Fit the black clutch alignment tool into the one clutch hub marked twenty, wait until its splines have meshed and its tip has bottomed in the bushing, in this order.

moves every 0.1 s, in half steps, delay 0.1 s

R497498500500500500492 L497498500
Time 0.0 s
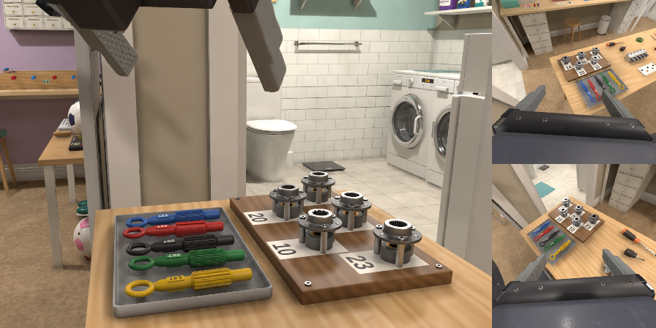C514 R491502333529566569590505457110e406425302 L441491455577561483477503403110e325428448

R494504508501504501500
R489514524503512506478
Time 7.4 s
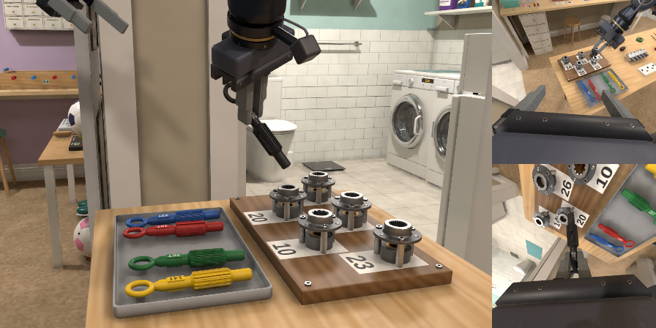C514 R502523420496585553428535439013e461464324 L442491455577561483477503403110e325428448

R530494521518522525500e524558505
R530498521518524525500e520554506
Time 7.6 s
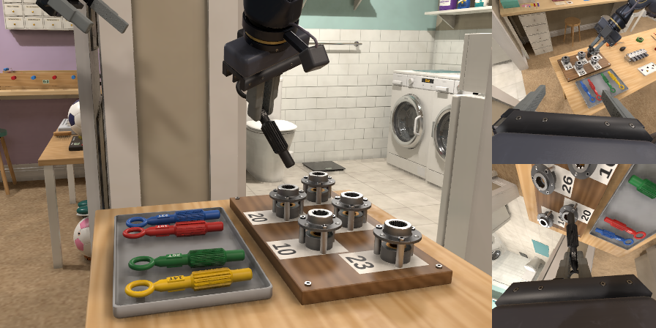C514 R505522423494581558421531448013e464470325 L441491455577561483477503403110e325428448

R526500519518522522500e515546505
R524500516518522522500e514548500
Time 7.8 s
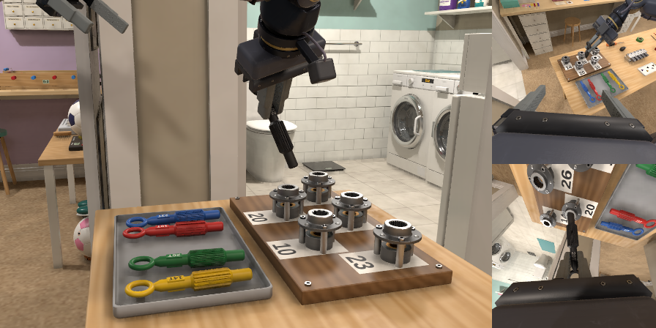C514 R509522425491576564413526457013e466476326 L441491455577561483477503403110e325428448

R522502515518524525500e511544500
R518506513518524525500e510546496
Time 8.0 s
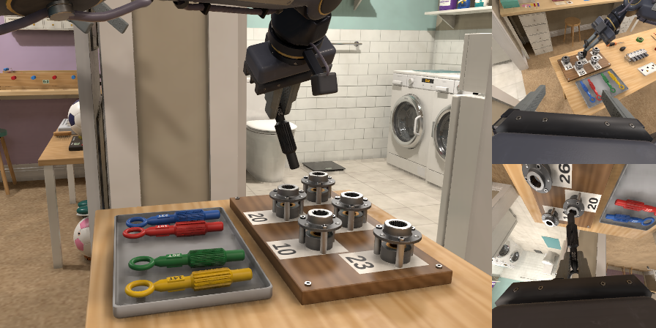C514 R512522427491571570408521466013e467481326 L441491455577561483477503403110e325428448

R514508512518522522500e509550489
R512512507516520520500e507542490
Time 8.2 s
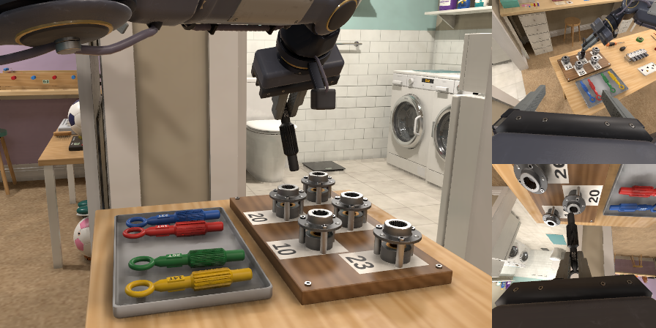C514 R514523429491565575404514476013e468486325 L441491455577561483477503403110e325428448

R507512504514518517500e503530486
R503510503509514513500e502526487
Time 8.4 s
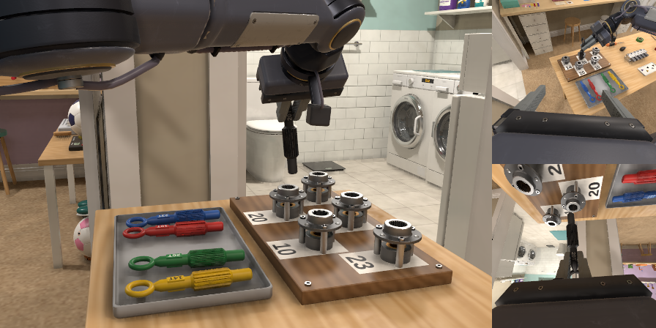C514 R516524430492560580401507484013e469491324 L441491455577561483477503403110e325428448

R500510500507508510500e502524493
R500508500e500520497
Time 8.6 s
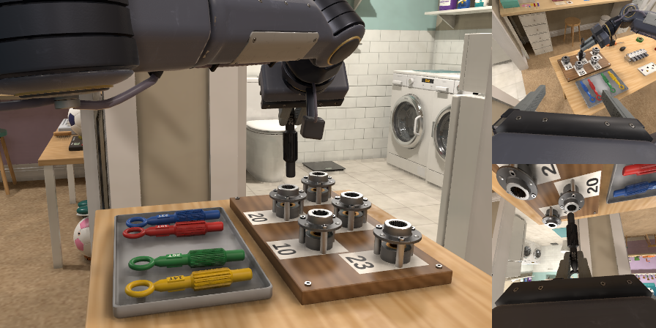C514 R516526430493556582401502490013e469493322 L441491455577561483477503403110e325428448

R497502500501502501500e500510497
R497498500
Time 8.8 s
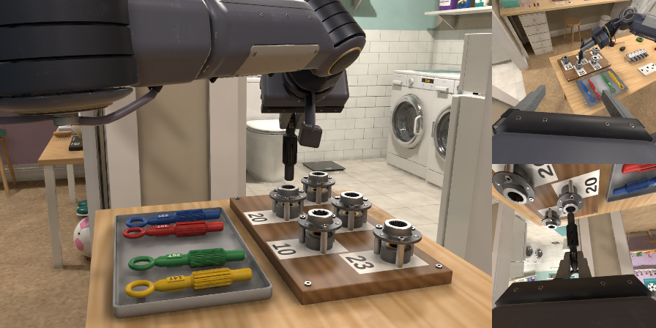C514 R517527430493555583400500492013e469496322 L441491455577561483477503403110e325428448

hold
R499498499
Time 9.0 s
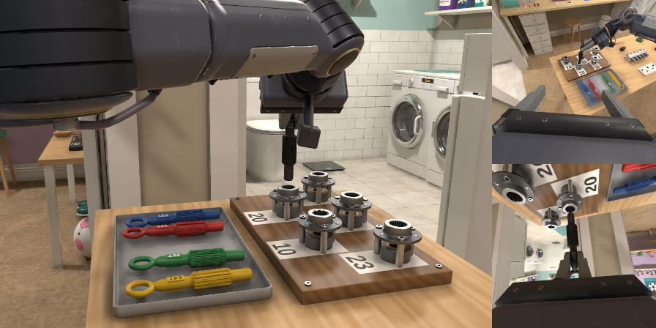C514 R517527430494555583400500493013e469496322 L441491455577561483477503403110e325427448

R499502499
R499510501500502500500
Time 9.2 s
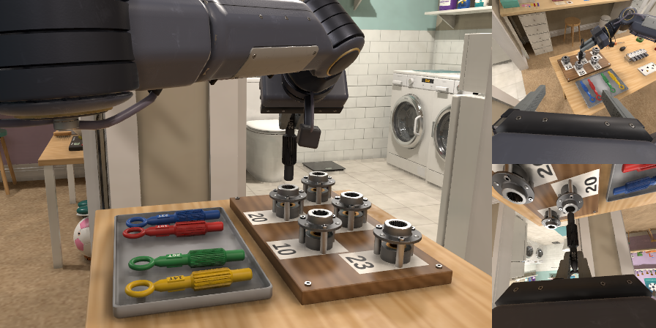C514 R517527430493555583400500492013e469496322 L441491455577561483477503403110e325427448

R499520501500504500500
R497528500500504500500
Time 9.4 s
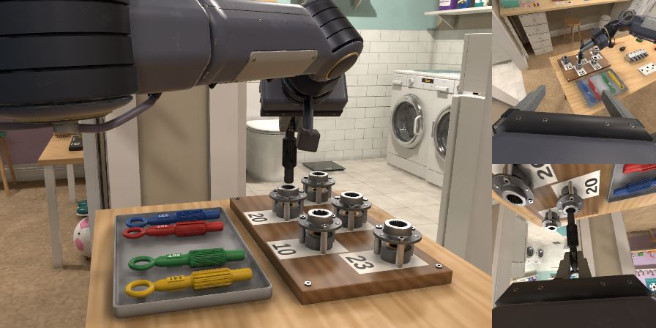C514 R517529431494555583400500493013e470496322 L441491455577561483477503403110e325427448

R499530499
R499530499
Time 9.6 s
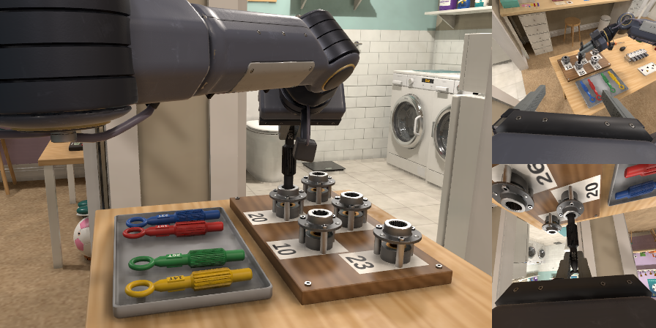C514 R517532431495555584400499495013e470498321 L441491455577561483477503403110e325427448

R499522499
R499514499
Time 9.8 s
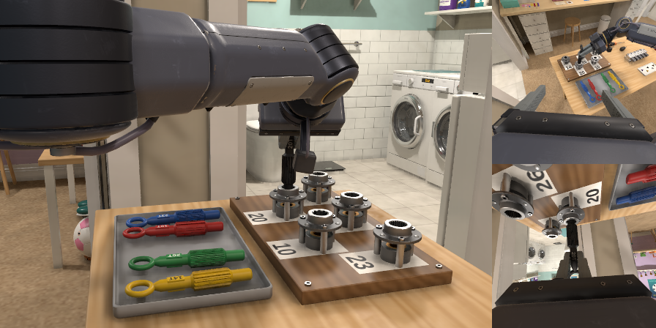C514 R517536431495555584400499495013e470500321 L441491455577561483477503403110e325427448

R497510500500498500500
R497506500500496500500
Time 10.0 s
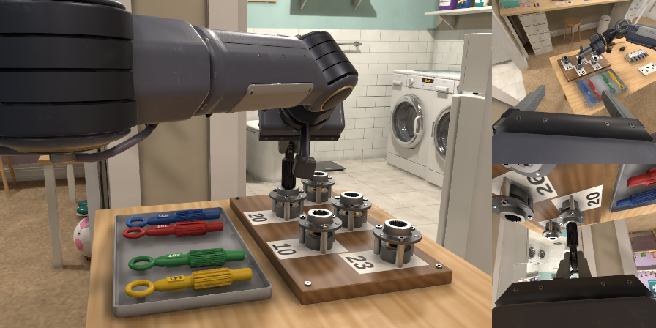C514 R517537431495555584400499495013e470501321 L441491455577561483477503403110e325427448

R499504499
R499500499500498500500
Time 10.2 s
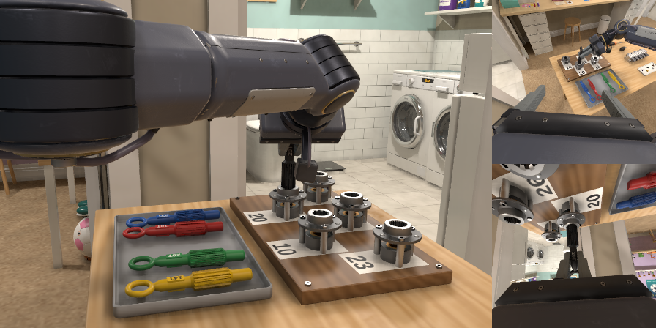C514 R517538431494555583400499493013e470502322 L441491455577561483477503403110e325427448

hold
hold
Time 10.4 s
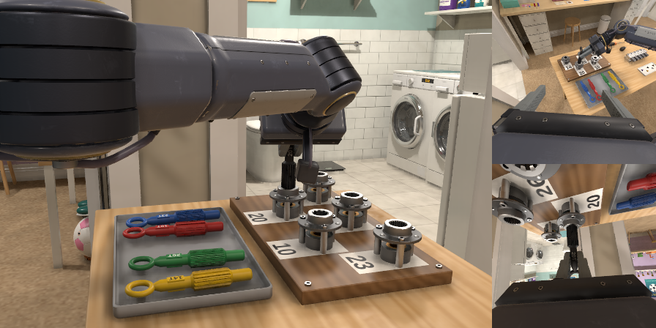C514 R517538431493555583400499492013e470502322 L441491455577561483477503403110e325427448

R499506499
R499516499499502499500
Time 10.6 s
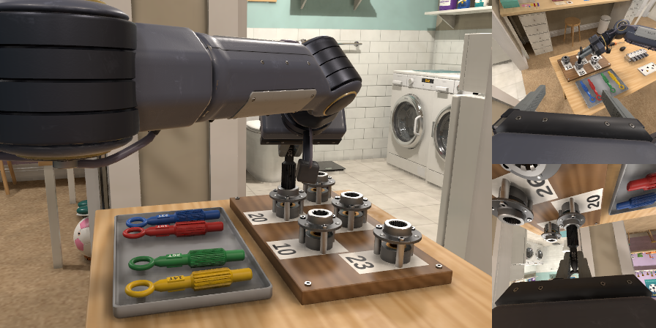C514 R517538431493555583400499492013e470502322 L441491455577561483477503403110e325427448

R499518499
R499514499
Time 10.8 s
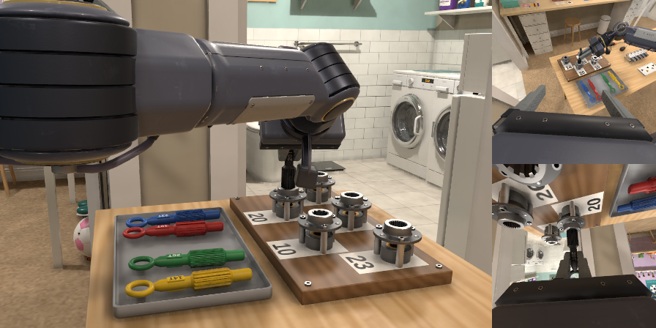C514 R516540431494555583400500493013e470503322 L441491455577561483477503403110e325427448

hold
hold
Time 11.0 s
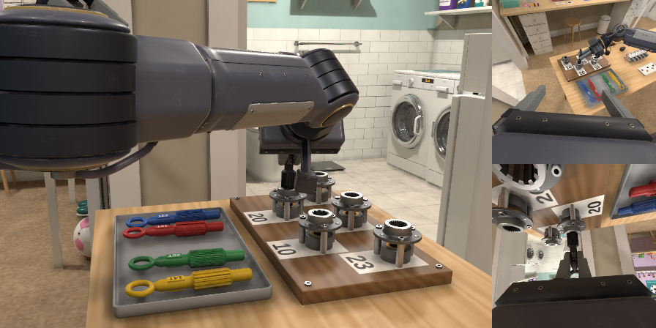C514 R516541431494555583400500493013e470504322 L441491455577561483477503403110e325427448

R499502499500500500518
hold
hold
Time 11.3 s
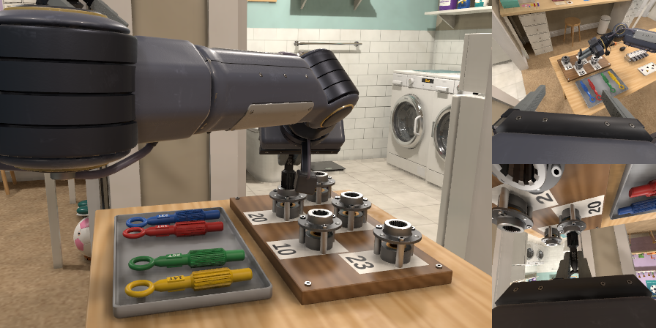C514 R516541431494555584400499493013e470504322 L441491455577561483477503403110e325427448

hold
hold
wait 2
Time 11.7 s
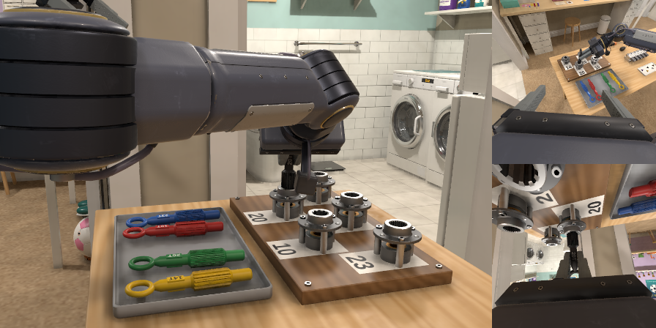C514 R517541431494555584400499493013e470504322 L441491455577561483477503403110e325427448

hold
hold
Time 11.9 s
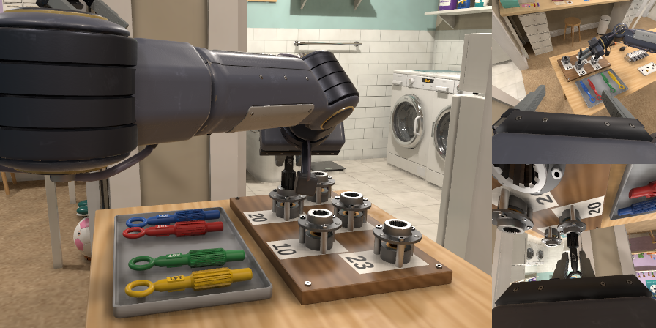C514 R517542431494555583400499493028e470505322 L442491455577561483477503403110e325427448

hold
R499494496500500500518
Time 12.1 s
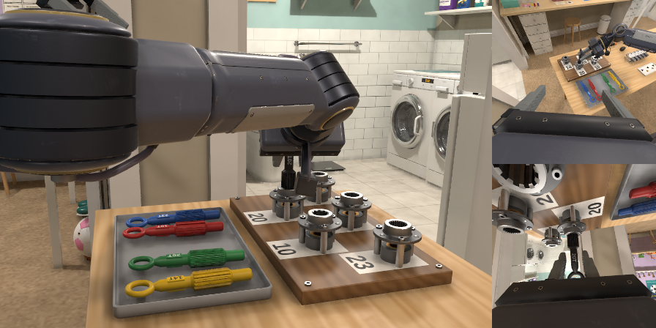C514 R517542431494555583400499493031e470504322 L442491455577561483477503403110e325427448

R499480479
R501460460500500500515
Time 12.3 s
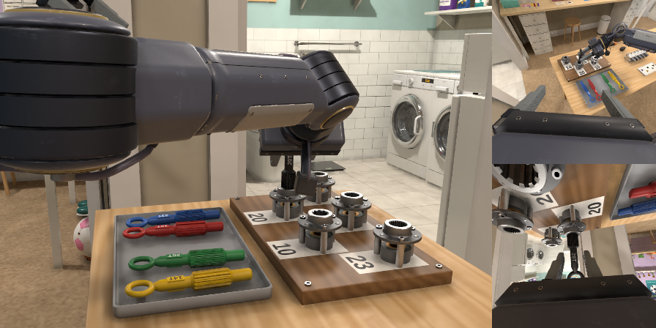C514 R517542430494555583400499493045e470504322 L441491455577561483477503403110e325427448

R502436446
R501418442
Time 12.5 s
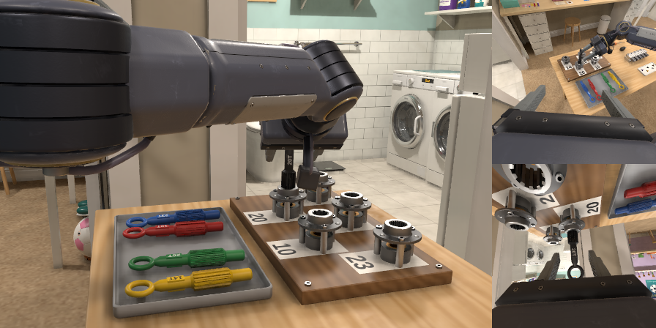C514 R517538426494555583400499493060e469502318 L442491455577561483477503403110e325427448

R502410443
R502412449
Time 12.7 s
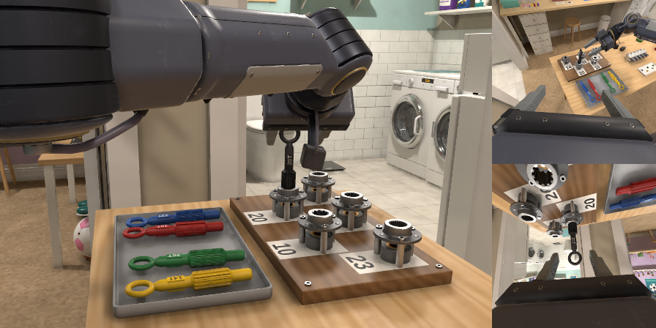C514 R517529420494555583400499493060e468497313 L441491455577561483477503403110e325427448

R501422460
R501442472e495488489
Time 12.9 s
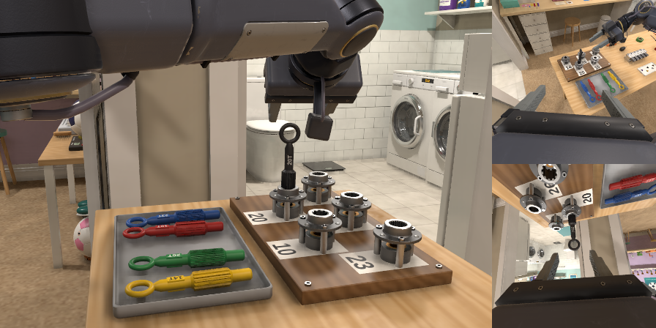C514 R518519414494555583400499493060e467491309 L441491455577561483477503403110e325427448

R499470487
hold
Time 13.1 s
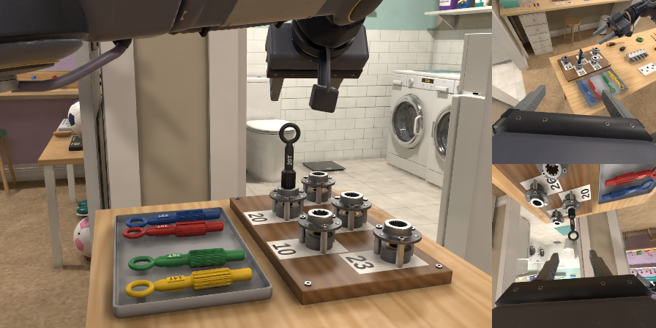C514 R518513411494555583400499493060e466489307 L441491455577561483477503403110e325428448

R499496501
hold
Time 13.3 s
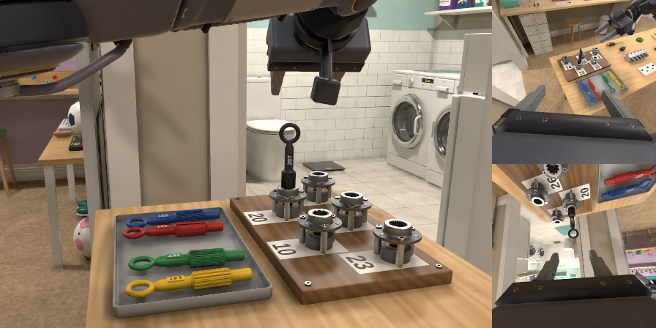C514 R518512411494555583400499493060e466490307 L442491455577561483477503403110e325428448

hold
hold
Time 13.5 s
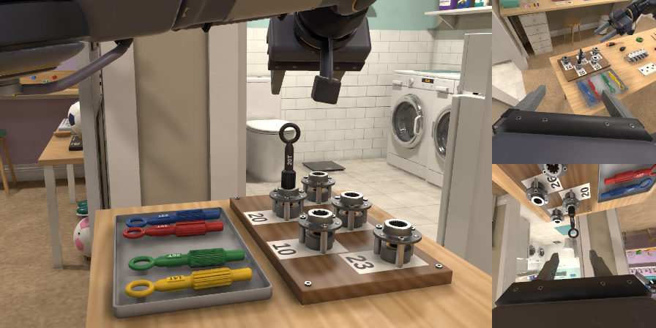C514 R518512411494555583400499493060e466489307 L442491455577561483477503403110e325428448

hold
hold
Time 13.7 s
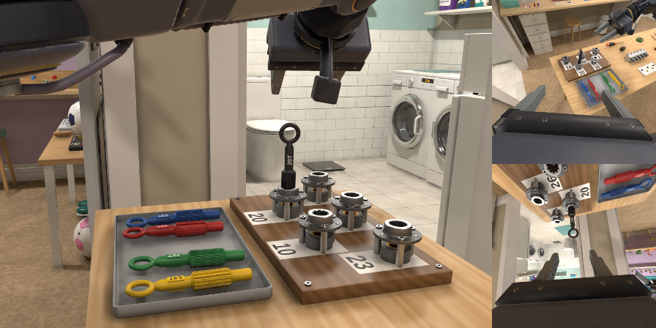C514 R518512411494555583400499493060e466490308 L442491455577561483477503403110e325428448

hold
hold
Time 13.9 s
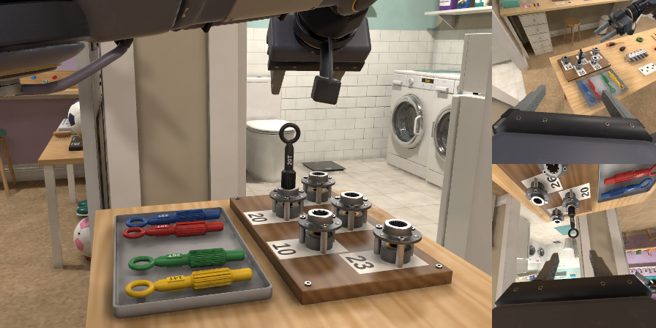C514 R518512411494555583400499493060e466490308 L442491455577561483477503403110e325428448

hold
hold
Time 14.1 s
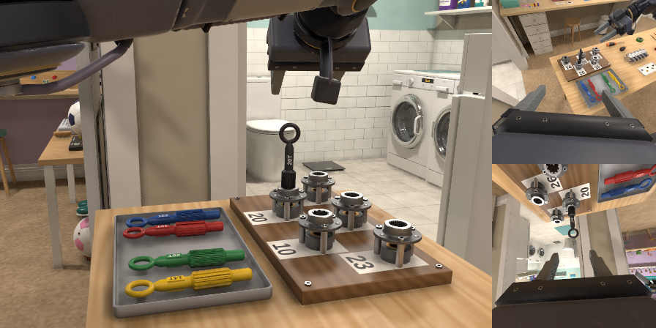C514 R518512411494555583400499493060e466490308 L442491455577561483477503403110e325428448

done
